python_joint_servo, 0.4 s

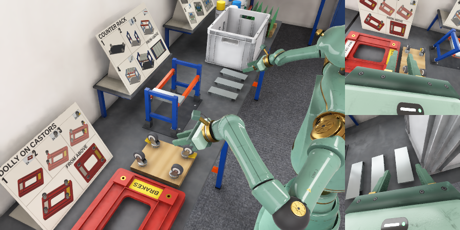R joints -27 77 12 101 39 -23 -127, 496 -557 83, 81 -10 -58, -12 -99 0, 69. L joints 54 78 -32 126 -149 78 24, 536 376 306, 82 1 -58, 0 -100 -2, 26. Torso joints 304. Base. Camera 241 1099 1074, 31 -70 -64, -91 -41 1
right.servo_j([-0.467, 1.346, 0.208, 1.758, 0.688, -0.393, -2.210])
right.gripper.move(0.069)
left.servo_j([0.936, 1.368, -0.551, 2.201, -2.598, 1.366, 0.412])
left.gripper.move(0.026)
torso.move(0.304)
base.move(0.000, 0.000, 0.000)

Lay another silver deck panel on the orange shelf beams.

right.servo_j([-0.303, 1.339, 0.031, 1.710, 0.655, -0.374, -2.199])
left.servo_j([0.937, 1.365, -0.552, 2.200, -2.599, 1.368, 0.410])
